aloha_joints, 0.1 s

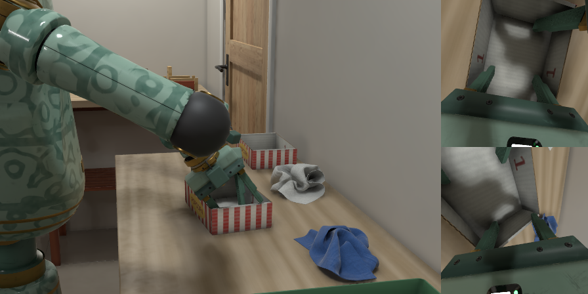R joints 69 26 -100 111 59 -106 41, 456 -94 44, 58 -11 -81, 81 -2 58, 69. L joints 50 23 -66 91 86 -83 -6, 443 14 17, 3 -43 -90, -100 -6 0, 80. Torso joints 390. Base. Camera 144 -1097 443, 25 94 -25, 97 -25 1
[0.866, 0.395, -1.150, 1.589, 1.497, -1.456, -0.105, 0.73, 1.204, 0.455, -1.746, 1.938, 1.022, -1.851, 0.715, 0.63, 0.390, 0.000, 0.000, 0.000]

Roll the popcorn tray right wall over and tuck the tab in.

[0.862, 0.389, -1.155, 1.573, 1.489, -1.453, -0.112, 0.73, 1.207, 0.459, -1.737, 1.914, 1.048, -1.822, 0.691, 0.62, 0.389, 0.000, 0.000, 0.000]
